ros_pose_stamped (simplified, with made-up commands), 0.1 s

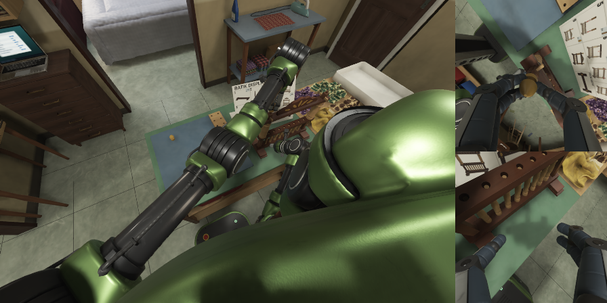R 339 -490 140, 28 -55 -79, -64 -72 27, 83, tips 0 -50 145, 12 50 147, -12 50 147. L 450 -424 369, -10 8 -99, 75 -64 -13, 9, tips 0 12 143, 12 -15 146, -12 -13 146. Base. Head -26 61. Camera 91 -32 853, 43 -21 -88, -43 -90 0
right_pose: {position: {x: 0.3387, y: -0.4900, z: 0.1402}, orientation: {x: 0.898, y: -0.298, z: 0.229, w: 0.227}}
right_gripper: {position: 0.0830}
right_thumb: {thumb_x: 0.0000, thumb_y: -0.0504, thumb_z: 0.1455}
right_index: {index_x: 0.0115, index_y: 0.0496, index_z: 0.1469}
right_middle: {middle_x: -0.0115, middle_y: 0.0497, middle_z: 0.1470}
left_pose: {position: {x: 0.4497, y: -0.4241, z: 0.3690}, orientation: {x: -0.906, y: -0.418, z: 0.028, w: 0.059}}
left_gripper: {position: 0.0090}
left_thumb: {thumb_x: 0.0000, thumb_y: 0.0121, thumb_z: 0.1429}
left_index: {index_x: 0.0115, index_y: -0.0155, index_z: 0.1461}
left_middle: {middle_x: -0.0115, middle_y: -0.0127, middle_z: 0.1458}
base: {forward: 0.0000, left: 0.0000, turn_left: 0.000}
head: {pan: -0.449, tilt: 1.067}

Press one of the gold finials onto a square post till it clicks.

right_pose: {position: {x: 0.3390, y: -0.4899, z: 0.1402}, orientation: {x: 0.898, y: -0.298, z: 0.229, w: 0.227}}
right_gripper: {position: 0.0833}
right_thumb: {thumb_x: 0.0000, thumb_y: -0.0508, thumb_z: 0.1458}
right_index: {index_x: 0.0115, index_y: 0.0498, index_z: 0.1469}
right_middle: {middle_x: -0.0115, middle_y: 0.0500, middle_z: 0.1470}
left_pose: {position: {x: 0.4505, y: -0.4245, z: 0.3640}, orientation: {x: -0.906, y: -0.417, z: 0.041, w: 0.058}}
left_gripper: {position: 0.0000}
left_thumb: {thumb_x: 0.0000, thumb_y: -0.0132, thumb_z: 0.1297}
left_index: {index_x: 0.0115, index_y: 0.0133, index_z: 0.1302}
left_middle: {middle_x: -0.0115, middle_y: 0.0111, middle_z: 0.1338}
base: {forward: 0.0001, left: 0.0000, turn_left: 0.000}
head: {pan: -0.447, tilt: 1.067}
